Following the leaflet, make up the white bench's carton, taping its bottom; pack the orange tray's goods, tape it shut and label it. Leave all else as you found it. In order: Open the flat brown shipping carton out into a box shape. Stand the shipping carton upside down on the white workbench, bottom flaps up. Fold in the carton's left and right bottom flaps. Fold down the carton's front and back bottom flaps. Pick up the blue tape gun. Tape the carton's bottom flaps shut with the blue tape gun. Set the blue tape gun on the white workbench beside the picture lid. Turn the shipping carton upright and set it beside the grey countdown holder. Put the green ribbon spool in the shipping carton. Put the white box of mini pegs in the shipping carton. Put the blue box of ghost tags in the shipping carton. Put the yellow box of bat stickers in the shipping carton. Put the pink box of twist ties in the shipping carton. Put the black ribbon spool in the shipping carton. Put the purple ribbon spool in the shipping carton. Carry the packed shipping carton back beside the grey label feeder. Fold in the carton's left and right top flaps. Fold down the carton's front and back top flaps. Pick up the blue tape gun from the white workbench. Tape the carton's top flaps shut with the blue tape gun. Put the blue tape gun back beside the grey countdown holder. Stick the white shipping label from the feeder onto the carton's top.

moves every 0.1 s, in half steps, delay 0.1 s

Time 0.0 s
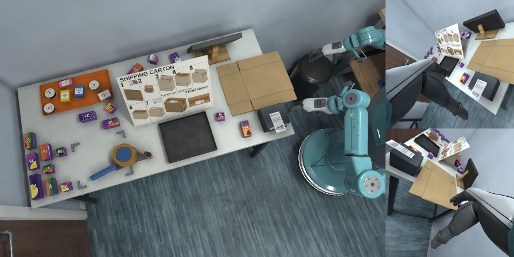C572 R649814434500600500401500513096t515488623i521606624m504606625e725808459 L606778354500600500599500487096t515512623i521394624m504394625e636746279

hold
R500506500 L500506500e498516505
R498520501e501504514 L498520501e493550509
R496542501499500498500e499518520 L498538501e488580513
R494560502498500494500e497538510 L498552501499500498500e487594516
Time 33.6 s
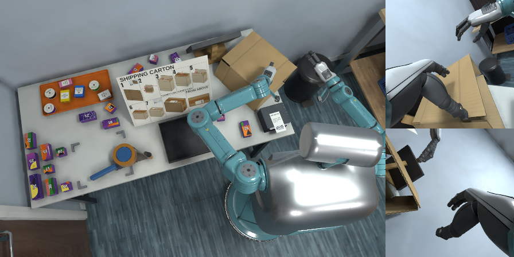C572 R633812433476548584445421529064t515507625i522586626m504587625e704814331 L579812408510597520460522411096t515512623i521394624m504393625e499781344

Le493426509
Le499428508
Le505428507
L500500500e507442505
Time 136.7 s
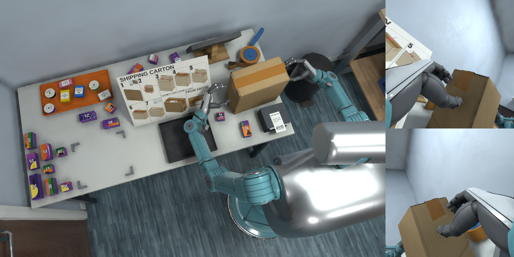C572 R605811416406500465470450581052t516514624i521580625m504581626e671804350 L530811388594500535531550419052t515487624i521420625m504420626e518810289

R480500493 L522500507
R476500491e498502496 L524500509
R478500491e500502496 L520500509
R484500495e498502498 L516500507
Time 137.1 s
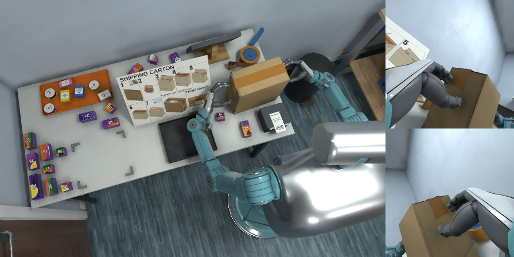C572 R601811415406500465469450581052t516514624i521580625m504581626e671804349 L534811389594500535531550419052t515487624i521420625m504420626e520811289

R488500496e496504498 L512500504
R490500496e496504498 L510500502
R490500494m501499500e494502498 L510500502t499498500
Rm501498500 Lt498497500
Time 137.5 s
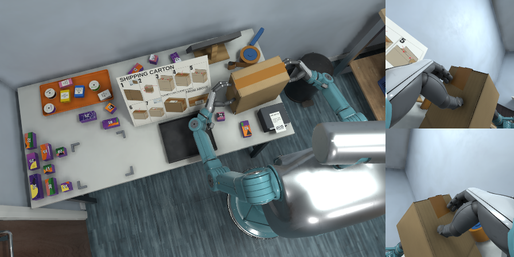C572 R600811415406500466471450581053t516514624i521580625m503582625e670805348 L535811390594500535530550419054t517489624i521420625m504420626e521811289

Rm501497500
Rt499499500 Lt497496500
R492502494
R492500494m501497500 L508498504t497495500
R490496494500496498500 L508496504m499500499
R492488494m500497501 L508488504t497494500
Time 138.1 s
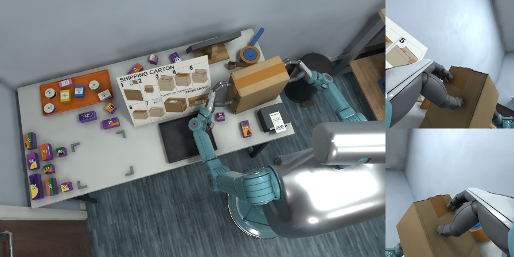C572 R600810415406499466471450581052t515514624i521581625m504581625e670805348 L535811390594500535530550419054t516489624i521420625m504420626e521811289

R492480492m500497501 L508478502t497494500
R492466492 L508462502t499493500
R490448492 L508444502m501500501e486498486
R490436494498496500500 L508432502500498498500e481496483
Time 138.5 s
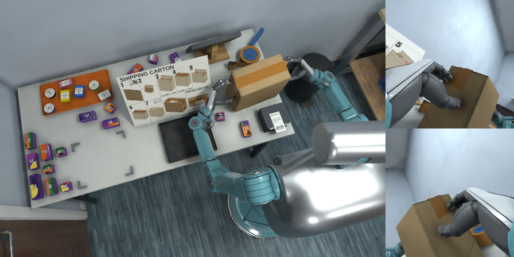C572 R600804415406500466471450582052t515513624i521580625m504581625e672805347 L535805390594501535530550419054t513489624i521420625m503420625e520811288

R490430492494496498500 L508428502496498496500t501492500i501500500
R492434492488496496500 L508432502488498494500t502492500
R492446492482496491500m500496501 L508444504480498491500
R490462492474496489500i501500500 L508460502474498489500t503492500
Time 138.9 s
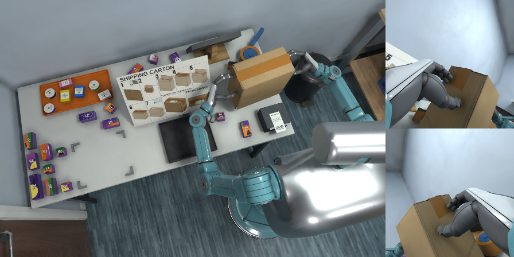C572 R600791415406500466470456585052t515513624i521580625m504581625e679805346 L535791390594501535531544416053t513488624i522420625m504420626e514809285

R490476492466496489500 L508474502468498487500i499500500
R490488492462496489500e551468516 L508486502465498485500t503492500
R490496492462494487500e551462520 L508494502463498483500t502491500
R490500490462494487500i499500500 L508498502463498485500
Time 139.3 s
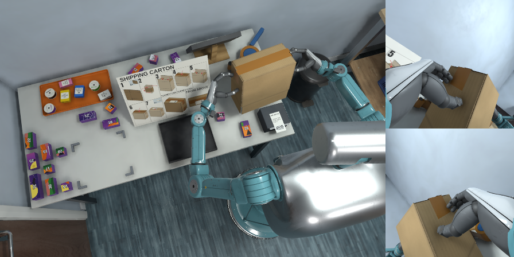C572 R600786415406500466467480592052t515513624i522580625m504580625e689800348 L535786390594501534534520408053t515488625i521420625m504420626e502803281

R490500490462496487500 L508500502463498485500
R490500488462496487500 L510500500463498485500t501492499
R491500484462494487500 L510502498462496487500e434418506
R491500482460494487500 L510502496462498487500e438410510
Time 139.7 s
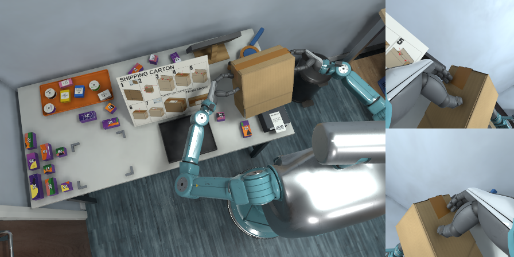C572 R600786415406500467467509594052t515513624i521580625m504580625e699791352 L536786390594500534534491406052t516486625i521420625m504420626e490791279

R491500480460496487500 L508504494460498487500e449412514
R493502478462496487500m500497500 L508508492460498487500t500492500e461422515
R493508476462496489500 L508512492462498487500m499500500e471434515
R493512476460496489500 L508518490460498487500t499493500
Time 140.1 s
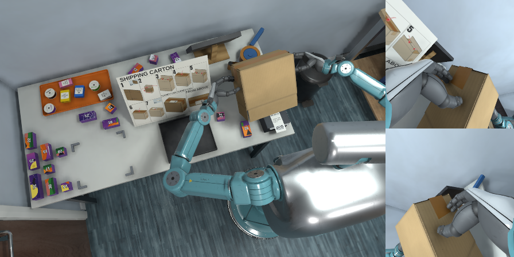C572 R601787413406501467470537588052t515513624i521581625m504581625e706778357 L537787388594500534531462413051t516486624i521420625m504420626e479774281

R493514474460496489500 L508520488460500487500
R493514472460496487500i501498500m500498501 L508522488460500489500
R493516472460496487500t501500500 L508522488460500489500t500495500m501500500
R493516474462498489500 L508522486460500489500
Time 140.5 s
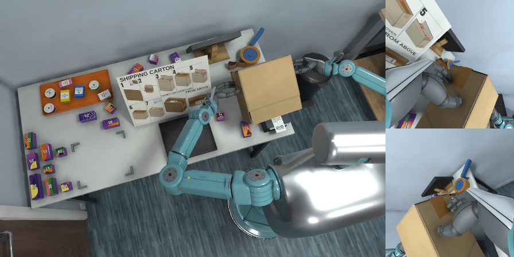C572 R602791409405501468475563574053t515513624i521582625m504580625e709771359 L537790385594499533526437426050t515485624i521420625m504419625e476766282

R495516472462498489500i500497500 L510524486460500489500t501496500
R495514472460498489500 L510520486460500489500
R497516472460498489500i500499500 L513520484460500489500
R497516472460498491500 L513520482460500489500t501498499
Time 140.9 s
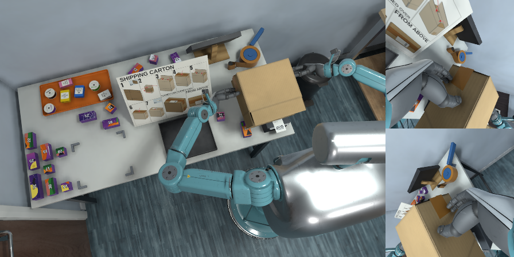C572 R603795405405501468483583554051t515513624i521580625m504580625e710767361 L538794382594499533518417447049t515484624i521420625m505420625e475763284

R497514472460500491500 L515520482460502489500t501499499
R497512472462500489500m501498500e492488512 L513518484460502489500m499500500
R497508472462500489500e492488512 L513514484460502489500t501499500
R497506474460500491500i499500500e490494512 L515510482462502489500t500500501
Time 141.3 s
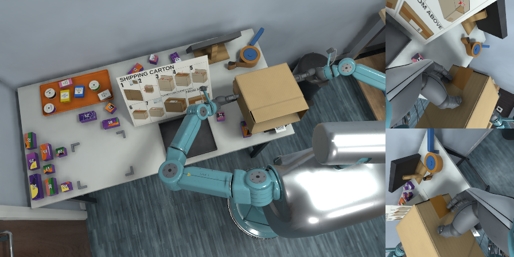C572 R604799400405501469492595529051t516513624i522580625m504580625e709765362 L539798378595500532509405472049t515484624i521420625m504420625e476763286

R497506474460500491500 L515510482460502489500i501500500
R497504474460500491500t499500500m500499500 L515508484460502489500t500500501m500499501
R497504476460500491500 L515508484460502489500t500500501
R497504476460500491500 L515508484460502489500m500498501
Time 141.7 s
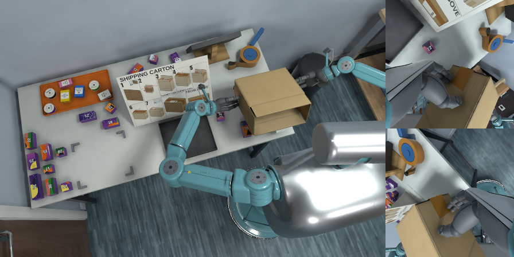C572 R606801396405501470500600501051t515514624i521580625m504580625e708763364 L540800374595500531500400499050t515486624i521420625m504421625e476763289

R497504476460500491500i500500501m500499501 L515508484460502489500t501500500
R497506478460500491500 L514510486460504489500
R495506480462500491500 L514510486462504489500m500497501
R495504482462500491500 L512508488462502489500e509502528
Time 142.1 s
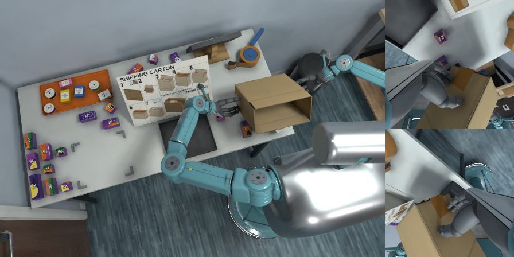C572 R607803391404501471509596473052t515514624i521581626m504581626e706764365 L541802371595500530492404527050t515486625i522420625m504421625e477764292

R495504482460500491500 L512506488460502489500t500501500i499500500m500496501e509502528
R495506484460500491500t501499500i500500499 L512510490460502489500e511504528
R494510486460500491500 L512514492460502487500e515512529
R492512488460502493500 L512514494460502487500
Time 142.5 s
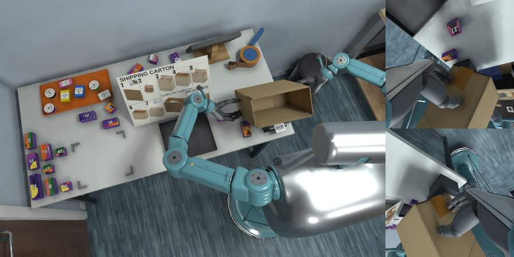C572 R608805388404501471517584448052t515513624i521581626m504581626e702765367 L542804369596500529484416552051t515486624i521420625m504421625e479764297

R492514490460502491500m499498500 L512516494460502489500m500496501
R492514492460500491500 L512516496462500489500
R492514494460500491500 L510516498462500489500i501500500m500495501
R492512496466502491500m500499500 L510514500466502489500
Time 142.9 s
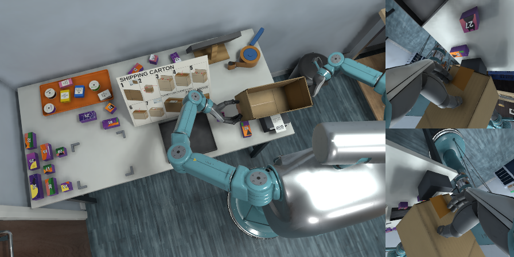C572 R608808387404501471523564427052t515513624i521580625m504580625e697768369 L542808367596500529478435573051t516486624i521420625m504420625e482767303

R492508498474502493500t501501500 L510510502472502491500t499502500
R490504498482500497500 L510506500482500495500
Rt500501501i501500501m500500501
R490498498
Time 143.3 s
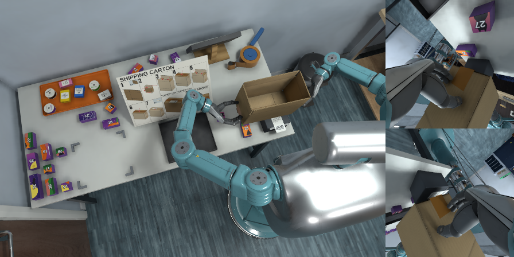C572 R608810387404501471526550417052t515513624i521581625m504580625e692770370 L542810367596500529475450583051t516486624i522420625m504419625e485770307

Ri500499501 L510498502t498502500m501496501
Ri500499500
hold
L512498502t499503500
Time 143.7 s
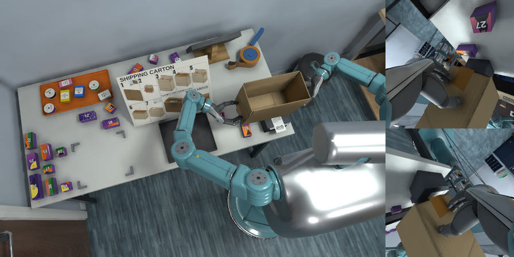C572 R609810387404501471526550417052t515513625i522581626m504580626e692771370 L542810367596500529475450583052t515486624i522420625m505419625e485770307

R488498498 Lm500497501
Rt501500500
Rt501500499m499500500 Li499500500
Ri499499500 Lm499496501
hold
R490496498
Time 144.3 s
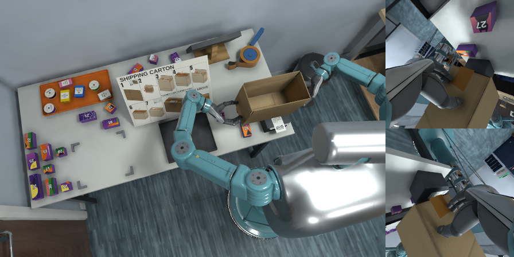C572 R608810387404501471526550417052t515513624i521581626m504580625e692771371 L542810367596501529475450583052t515487624i521420625m504420625e485770307

Rt501501500m500501500 B500501500
Lm500496502 B500503500
B500504500
Ri500498500m501501500 B499506500
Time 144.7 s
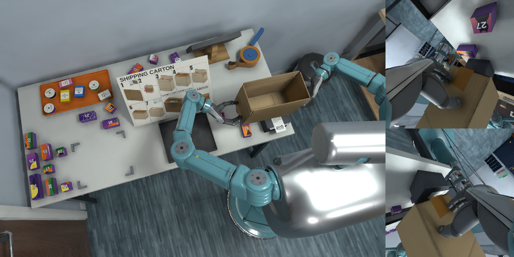C572 R608810387404501471526550417052t515513624i521581625m503580625e691771370 L542810367596501529475450583052t515487624i521420625m504420625e485770307

B499507499
B500508499
L510498504 B500509500
Ri499497500 B499510500
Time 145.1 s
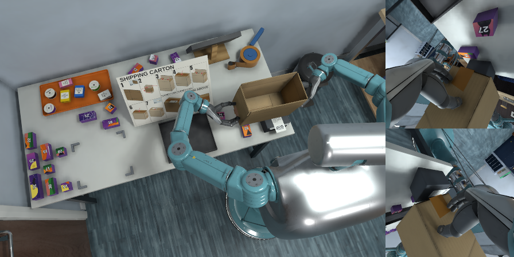C572 R605810385404501471526550417052t515513624i521581625m504581625e689771369 L539810366596501529475450583052t515487624i521420625m504420625e482770306

B499510499
Rt500500501m500500501 Lt499502501 B499510499
Lm501496502 B500510500
Ri499497500 B500509500
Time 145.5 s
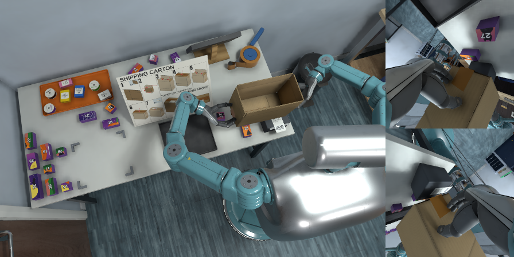C572 R601810384404501471525550417052t515513624i521581625m504580625e685771367 L535810364596501529476450583052t515487624i521420625m504420625e478770305

Lm501495501 B499508499
Rt501501500 B499508499
B500507500
Lt499503500m500495501 B500505500
